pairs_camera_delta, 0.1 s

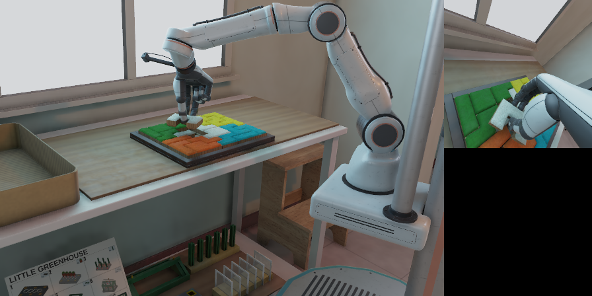R -118 -111 1523, -4 93 37, 27 -34 90, 28, tips 21 41 176, 34 90 178, 8 90 178, -15 61 79, -31 60 73. Base. Camera 570, 4 -93 -37

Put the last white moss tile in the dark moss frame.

position x=+10 y=-2 z=+8 rotation rx=-0.3 ry=+9.1 rz=+2.9 grip=-15 thumb thumb_x=+1 thumb_y=+19 thumb_z=-5 index index_x=-1 index_y=-9 index_z=-2 middle middle_x=+0 middle_y=-10 middle_z=-3 ring ring_x=+0 ring_y=+1 ring_z=+0 little little_x=+1 little_y=+0 little_z=+0 | base forward=+0 left=+0 turn_left=+0.0
